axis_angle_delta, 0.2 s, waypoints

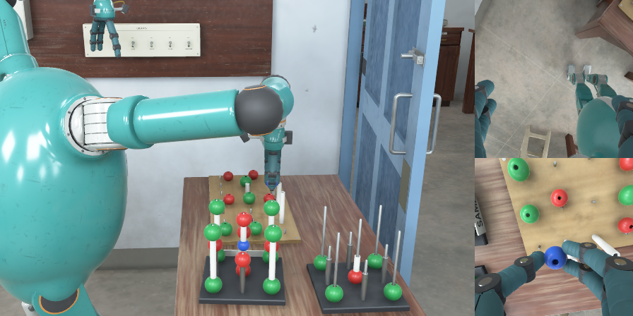R 424 -302 127, 0 0 -100, 66 75 0, 17, tips 0 -18 145, 12 17 147, -12 17 146. L 295 327 388, 0 0 -100, 0 -100 0, 126, tips 0 75 145, 12 -74 147, -12 -74 147. Base. Camera -439 -1275 657, 58 74 -34, 79 -61 1

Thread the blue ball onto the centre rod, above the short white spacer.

right position: -0.5 -4.6 2.2; rotation: -0.01 0.01 -1.00 4.9; gripper: 0.3; thumb: 0.0 0.8 -0.3; index: 0.0 -0.6 -0.2; middle: 0.0 -0.5 -0.2
left position: 0.0 0.0 0.1; rotation: 0.49 -0.86 -0.18 0.1
base: 0.0 0.0 0.0
